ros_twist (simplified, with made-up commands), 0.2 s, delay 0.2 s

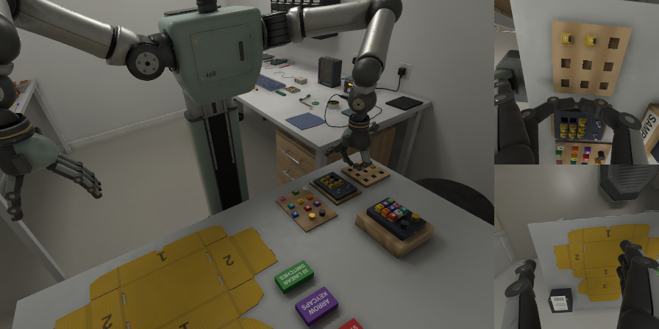R 420 -525 263, 0 0 -100, 0 100 0, 126, tips 0 -75 145, 23 74 147, 0 74 147, -23 74 147. L 467 268 44, 1 0 -100, 100 2 1, 4, tips 0 12 129, 23 -99 132, 0 -10 131, -23 -100 132. Base. Camera 998 -339 603, -76 33 -56, 46 88 -10

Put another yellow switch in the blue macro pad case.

right_twist: {linear: {x: 0.000, y: 0.002, z: 0.001}, angular: {x: 0.00, y: 0.00, z: 0.00}}
right_gripper: {position: 0.126}
right_thumb: {thumb_x: 0.000, thumb_y: 0.000, thumb_z: 0.000}
right_index: {index_x: 0.000, index_y: 0.000, index_z: 0.000}
right_middle: {middle_x: 0.000, middle_y: 0.000, middle_z: 0.000}
right_ring: {ring_x: 0.000, ring_y: 0.000, ring_z: 0.000}
left_twist: {linear: {x: -0.036, y: 0.135, z: -0.023}, angular: {x: 0.00, y: 0.00, z: 0.00}}
left_gripper: {position: 0.004}
left_thumb: {thumb_x: 0.000, thumb_y: 0.000, thumb_z: 0.000}
left_index: {index_x: 0.000, index_y: 0.000, index_z: 0.000}
left_middle: {middle_x: 0.000, middle_y: 0.000, middle_z: 0.000}
left_ring: {ring_x: 0.000, ring_y: 0.000, ring_z: 0.000}
cmd_vel: {linear: {x: 0.000, y: 0.000}, angular: {z: 0.00}}
